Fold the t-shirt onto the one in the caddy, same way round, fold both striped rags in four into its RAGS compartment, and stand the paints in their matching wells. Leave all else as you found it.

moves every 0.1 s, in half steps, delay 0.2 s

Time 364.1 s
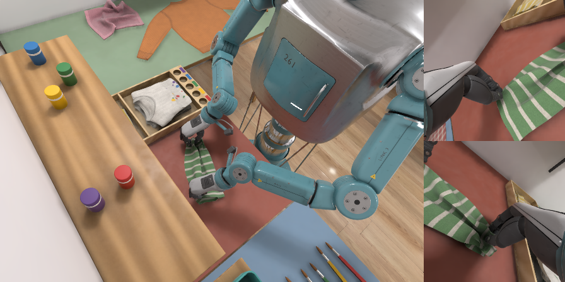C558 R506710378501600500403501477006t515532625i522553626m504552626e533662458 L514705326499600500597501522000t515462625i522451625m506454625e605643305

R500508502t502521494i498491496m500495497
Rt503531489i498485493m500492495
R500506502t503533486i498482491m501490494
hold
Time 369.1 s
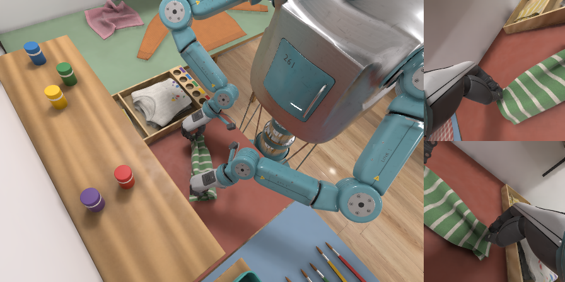C558 R507701379500600501403500477000t516535625i521550625m508550626e489617431 L515697326500600500597501522000t515462625i522451625m506454625e606641303

R506452500502498496500e490468504 L514456502502498496500
R506452500502498496500e490470506 L518458502502498496500
R508452500502498496500e490470506 L524458502502498494500
R510454500502498496500e492472506 L526454501500498494500
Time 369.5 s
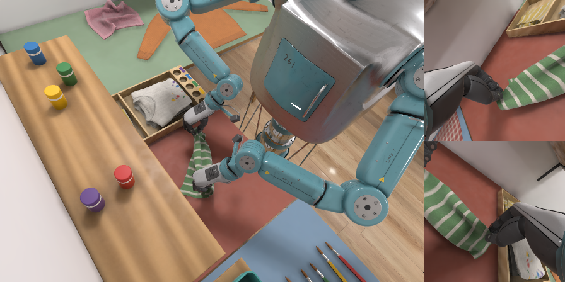C558 R508690379502600501403502476000t516535625i521550625m508550626e487610432 L517688326502600500597498524000t515462625i522451625m506454625e606638300

R510454498502498494500e494472504 L530454501500498494500
R512454498502496494500e494472504 L530456503502496494500
R514456498502496496500e494474502 L530460503502496494500
R514458498502494496500e496474500 L530460501502494496500
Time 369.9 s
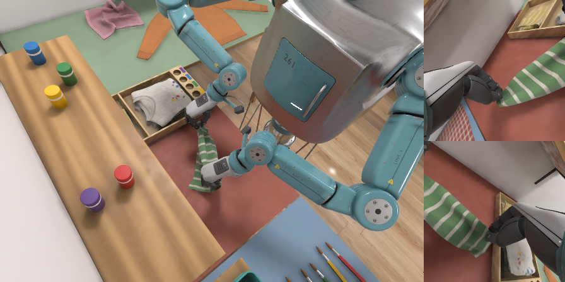C558 R511680378506600502403506475000t516535625i521550625m508550626e486604433 L523679327505600501597494525000t516462625i522451625m506454625e608635296

R516460498502494496500e496472498 L530460499502494496500
R518462498502494494500e498466494 L530460499502494494500
R520462496502494494500e500466492 L530460501502494494500
R522462496502492496500e500474494 L532462501502492494500
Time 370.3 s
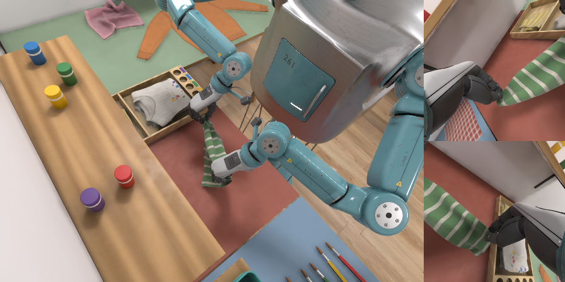C558 R514671378509600503405509471000t516535625i521550625m508550626e485598433 L530670327508600503595491529000t516462625i522451625m506454625e610632293

R522462496502492496500e502476492 L534462501502492494500
R522464498502492496500 L534464501502492494500
R520464496502492494500 L534464501500492496500
R520466498502492494500 L534466501500492496500
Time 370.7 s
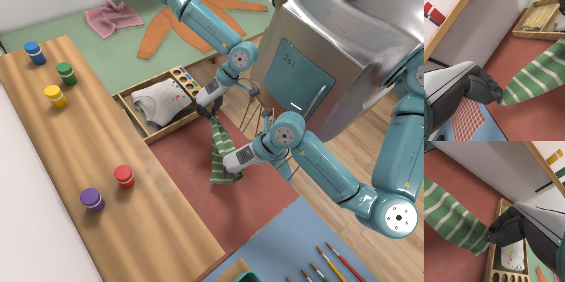C558 R519663377512599505407513466000t516535625i521550625m508550626e485592431 L537662327512599505593487534000t516462625i522451625m506454625e611629291

R518468498502492496500 L532468503502492494500
R516472496502492496500 L528474503502492496500e502484490
R514480496 L522480502502494496500
R510486498500496498500 L516486502
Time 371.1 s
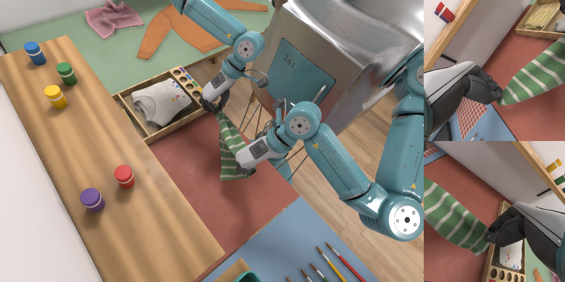C558 R523655377515599507410516460000t516535625i521550625m508550626e485588430 L544654328515599506590484540000t516462625i522451625m506454625e612626289

hold
hold
hold
hold
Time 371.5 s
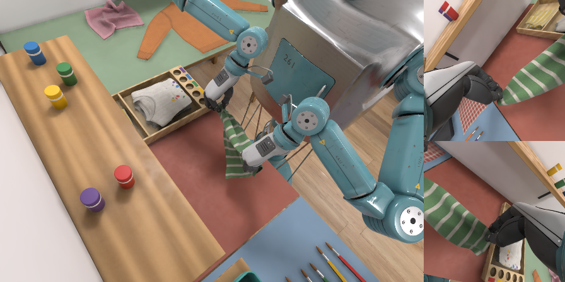C558 R525653376516598508411518458000t516535625i521550625m508550626e485586430 L547652328516598507589483542000t516462625i522451625m506454625e612624288

hold
L500500500
hold
hold
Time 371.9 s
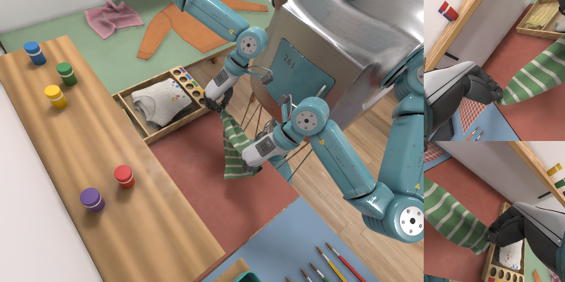C558 R525653376516598508411518458000t516535625i521550625m508550626e485586430 L547652328516598507589482541000t516462625i522451625m506454625e612624288

hold
hold
hold
hold
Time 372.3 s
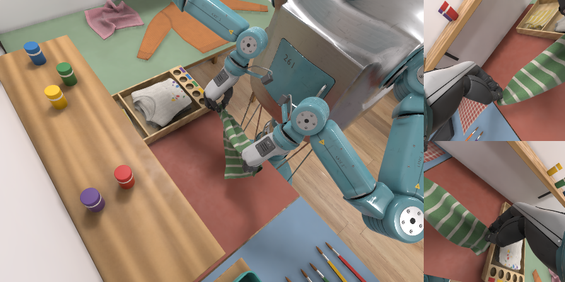C558 R525653376516598508411518458000t516535625i521550625m508550626e485586430 L547652328516598507589482541000t516462625i522451625m506454625e612624288

R496502498496500500500 L496494498500498502500
R492504494490500498500 L492486498
R486508490486498496500 L488478498502496504500
R484512486482498494500 L484472498502496506500
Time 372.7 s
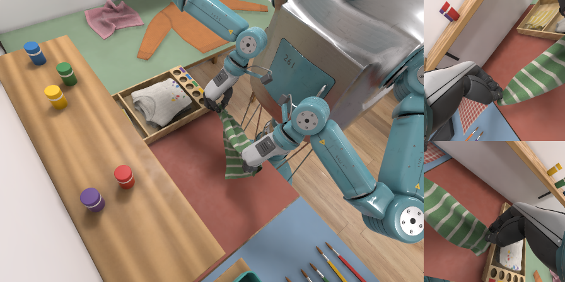C558 R524653376516599506411517458000t516535625i521550625m508550626e485586430 L546651328515599507589483542000t516462625i522451625m506454625e612624288

R480514484478498494500 L480466498500496508500e486476494
R478514482474496493500 L478464498500496508500e484464490
R478514480474496493500 L478466496502496506500e486470492
R478516480474498493500 L478466496502494508500
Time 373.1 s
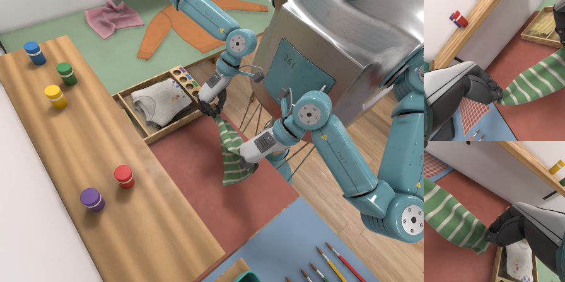C558 R520656372520598492412514454000t516535625i521550625m508550626e483590438 L542645328510599508589487544000t516462625i522451625m506454625e609621287

R476516478474498493500 L478466496502494508500
R476516480474498493500e501522546 L478468498502496508500
R478516480474498493500 L478470498502496508500
R478516476474496493500 L478470496502496508500
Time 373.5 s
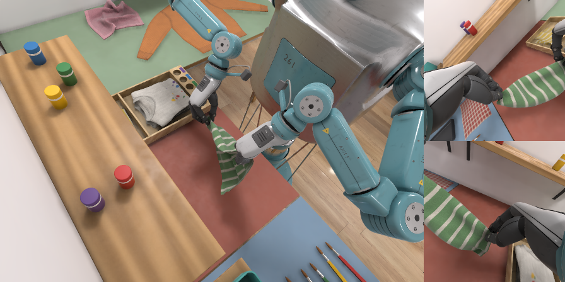C558 R516659367526593474414510450000t516535625i521550625m508550626e483596449 L538638327505599510587491548000t516461625i522451625m506454625e606616287

R479516474476496490500 L478472496502496506500
R481516472476496488500 L476472496502496506500
R485516468476496488500 L476474496502496506500
R487516464476496488500 L478476496502496506500
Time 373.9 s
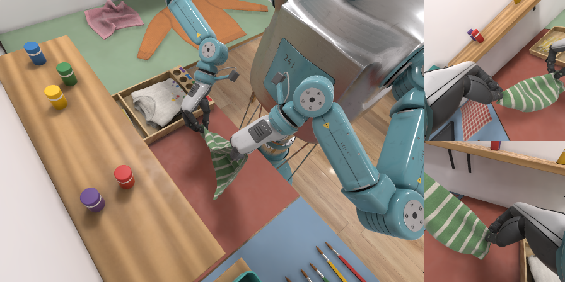C558 R511662361533585459416506446000t516535625i521550625m508550626e484601457 L533631326499599512586495550000t516461625i522451625m506454625e603614287

R489516460476496488500 L478476496502496506500
R491516460476494488500 L478476498502496506500
R493514462476494490500 L480478498502496506500
R495512464480496490500 L482482496502496506500
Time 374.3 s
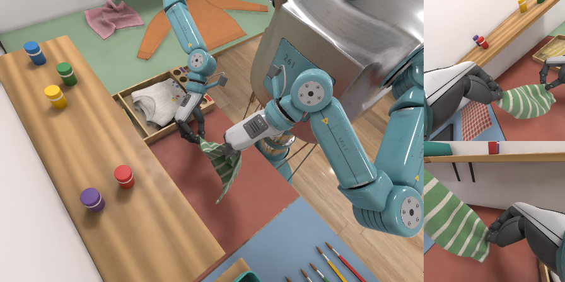C558 R509665353541573446418504443000t516535625i521550625m508550626e485608459 L527626326495599514585497552000t516461625i522451625m506454625e599612288

R497510472484498492500 L486486498
R498508480488500496500 L490490498500498504500
R498504490494500498500
L498500500
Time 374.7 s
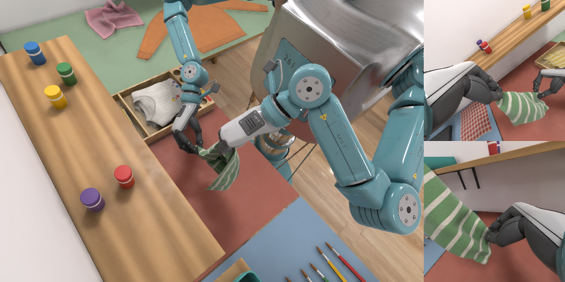C558 R509667346547563438420501440000t517535625i521550625m508550626e487616458 L524622325491599515584499554000t516461625i522451625m506454625e597610289

hold
hold
hold
hold
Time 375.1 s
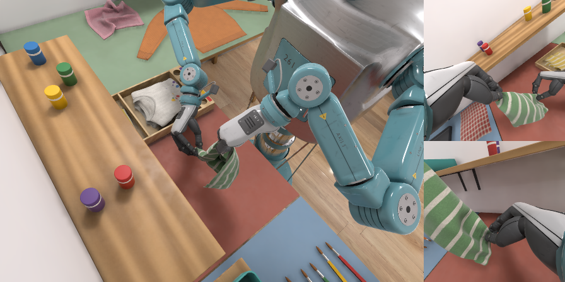C558 R508667345548561437420500440000t517535625i521550625m508550626e488618457 L523622325490598514584500555000t516461625i522451625m506454625e596610289

hold
hold
Rt501524490i498490495m497494496
Rt499501498i500511501m497510500
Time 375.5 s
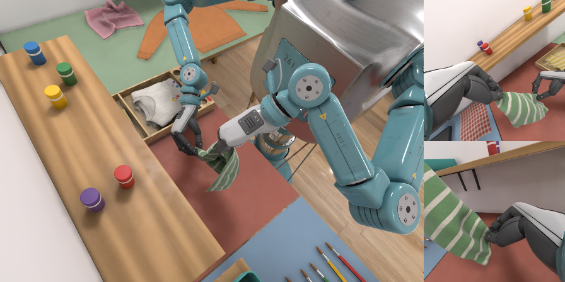C558 R508667345548562437420500440000t517535625i521550625m508550626e488618457 L523622325490598514584500555000t516461625i522451625m506454625e596610289

Rt499479500i502529501m498529501
Rt499471501i501532500m498533501
Rt499474500m498524499
Rt500488499m499511498
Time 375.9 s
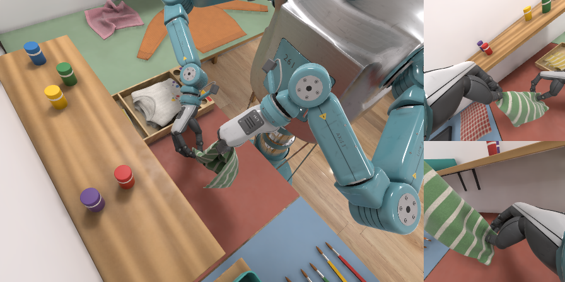C558 R508667345548562437420500440025t516527625i522567627m506567626e488618457 L523622325490598514584500555000t516461625i522451625m506454625e596610289

Rt500497499
Rm500501500
hold
hold
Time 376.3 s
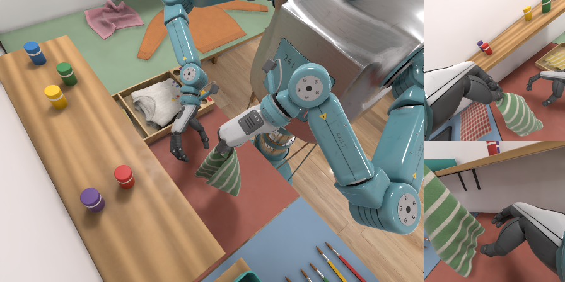C558 R508667345548562437420500440060t515509624i521584626m504584625e488618457 L523622325490598514584500555000t516461625i522451625m506454625e596610289

hold
hold
hold
hold
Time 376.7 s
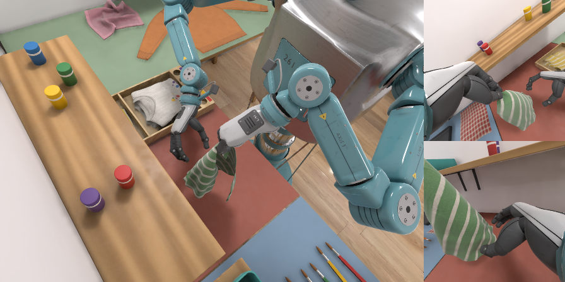C558 R508667345548562437420500440061t515509624i521584626m504584625e488618457 L523622325490598514584500555000t516461625i522451625m506454625e596610289

hold
hold
hold
hold
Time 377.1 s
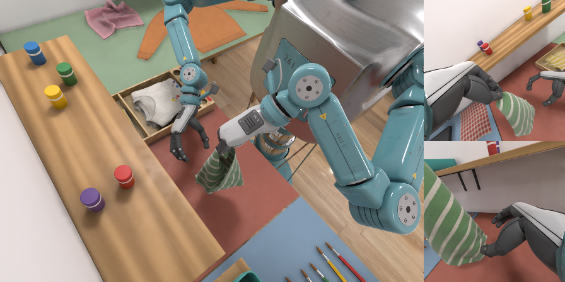C558 R508667345548562437420500440061t515509624i521584626m504584625e488618457 L523622325490598514584500555000t516461625i522451625m506454625e596610289

hold
hold
hold
hold
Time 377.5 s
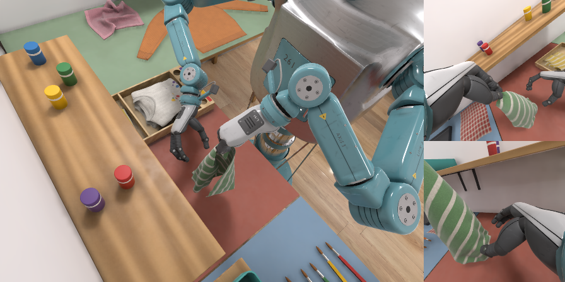C558 R508667345548562437420500440061t515509624i521584626m504584625e488618457 L523622325490598514584500555000t516461625i522451625m506454625e596610289

hold
hold
hold
hold
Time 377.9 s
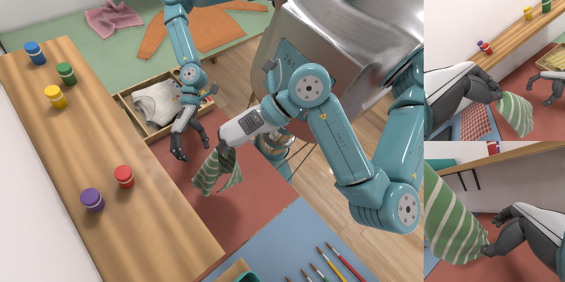C558 R508667345548562437420500440061t515509624i521584626m504584625e488618457 L523622325490598514584500555000t516461625i522451625m506454625e596610289

hold
hold
hold
hold
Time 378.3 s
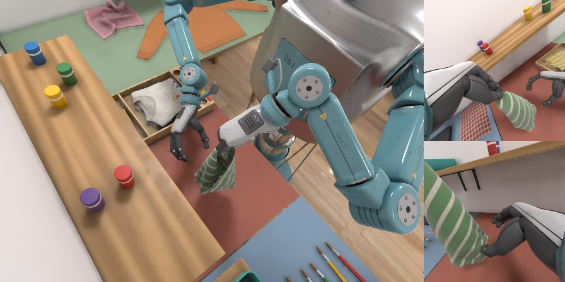C558 R508667345548562437420500440061t515509624i521584626m504584625e488618457 L523622325490598514584500555000t516461625i522451625m506454625e596610289

hold
hold
hold
hold
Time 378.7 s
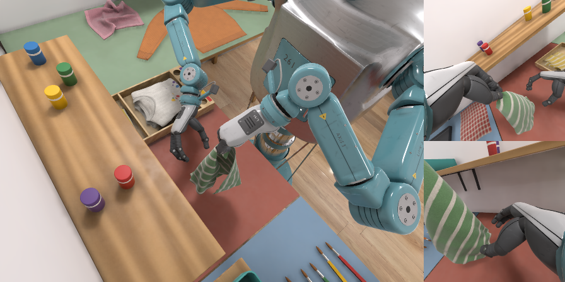C558 R508667345548562437420500440061t515509624i521584626m504584625e488618457 L523622325490598514584500555000t516461625i522451625m506454625e596610289

hold
hold
hold
hold
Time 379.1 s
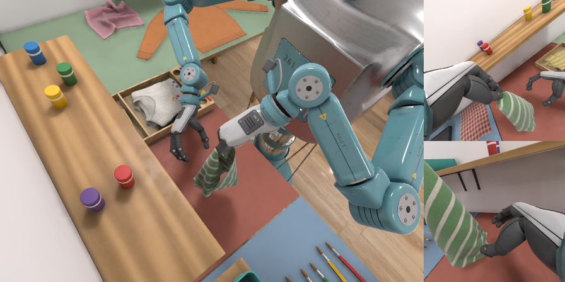C558 R508667345548562437420500440061t515509624i521584626m504584625e488618457 L523622325490598514584500555000t516461625i522451625m506454625e596610289

hold
hold
hold
hold
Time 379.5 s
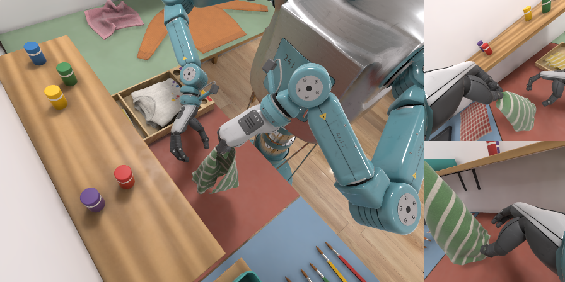C558 R508667345548562437420500440061t515509624i521584626m504584625e488618457 L523622325490598514584500555000t516461625i522451625m506454625e596610289

hold
hold
hold
hold
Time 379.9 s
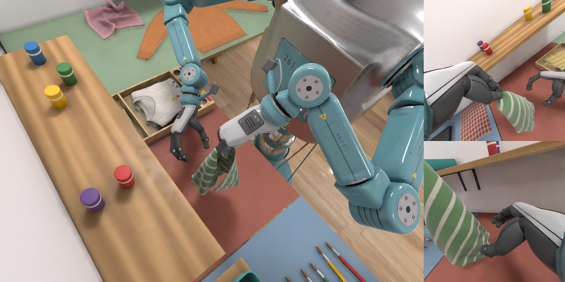C558 R508667345548562437420500440061t515509624i521584626m504584625e488618457 L523622325490598514584500555000t516461625i522451625m506454625e596610289

hold
hold
hold
hold
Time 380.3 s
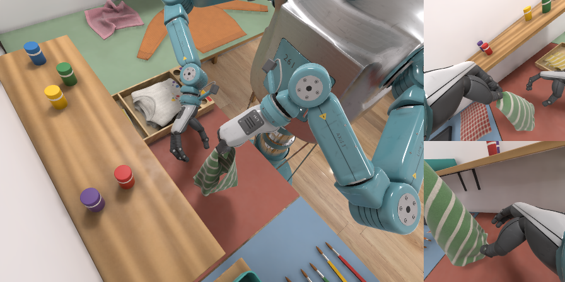C558 R508667345548562437420500440061t515509624i521584626m504584625e488618457 L523622325490598514584500555000t516461625i522451625m506454625e596610289

hold
hold
hold
hold
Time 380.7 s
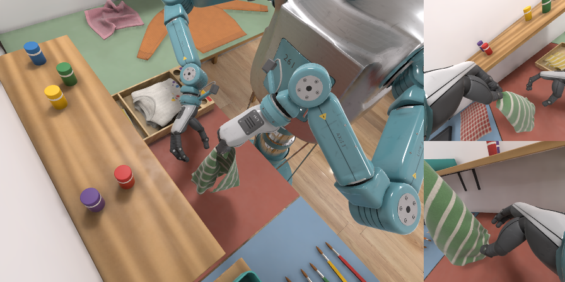C558 R508667345548562437420500440061t515509624i521584626m504584625e488618457 L523622325490598514584500555000t516461625i522451625m506454625e596610289

hold
hold
hold
hold
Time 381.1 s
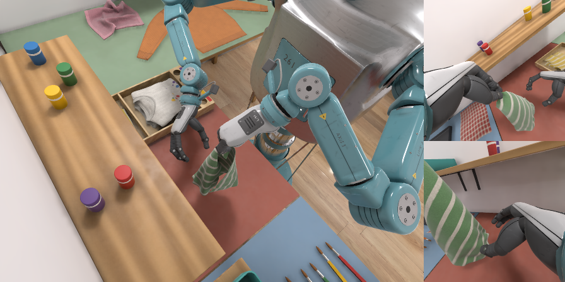C558 R508667345548562437420500440061t515509624i521584626m504584625e488618457 L523622325490598514584500555000t516461625i522451625m506454625e596610289

hold
hold
hold
hold
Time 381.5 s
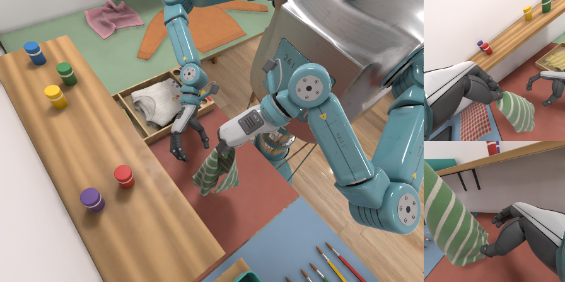C558 R508667345548562437420500440061t515509624i521584626m504584625e488618457 L523622325490598514584500555000t516461625i522451625m506454625e596610289

hold
hold
hold
hold
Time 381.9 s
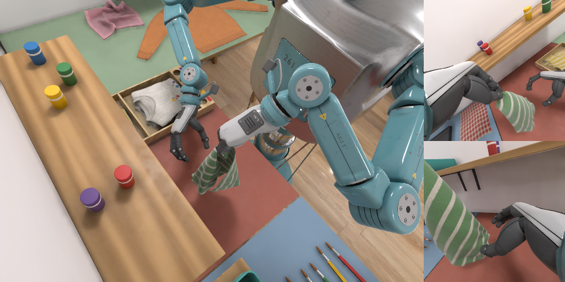C558 R508667345548562437420500440061t515509624i521584626m504584625e488618457 L523622325490598514584500555000t516461625i522451625m506454625e596610289

hold
hold
hold
hold
